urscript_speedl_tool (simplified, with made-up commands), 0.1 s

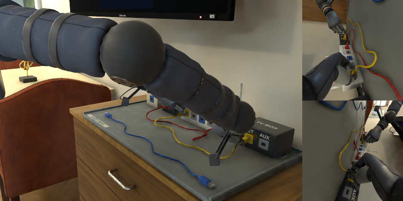R 244 351 763, 65 62 45, -57 0 82, 0, tips 15 37 125, 16 52 126, 7 44 68, -10 40 60, -21 40 55. L 109 347 998, 59 70 41, -61 5 79, 2, tips 14 -35 124, 16 -58 125, 7 -45 63, -11 -44 55, -22 -42 51. Base. Camera 1247, 0 29 96, 100 0 0

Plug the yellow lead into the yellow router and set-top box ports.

right: speedl(in_tool([-0.013, -0.003, 0.019, 0.00, 0.00, 0.00]), a=5)
right: rq_move(255)
right: set_thumb([0.000, 0.000, 0.000])
right: set_index([0.000, 0.000, 0.000])
right: set_middle([0.000, 0.000, 0.000])
right: set_ring([0.000, 0.000, 0.000])
right: set_little([0.000, 0.000, 0.000])
left: speedl(in_tool([-0.010, 0.002, 0.009, 0.00, 0.00, 0.00]), a=5)
left: rq_move(255)
left: set_thumb([0.000, 0.000, 0.000])
left: set_index([0.000, 0.000, 0.000])
left: set_middle([0.000, 0.000, 0.000])
left: set_ring([0.000, 0.000, 0.000])
left: set_little([0.000, 0.000, 0.000])
set_base([-0.001, 0.000, -0.01])
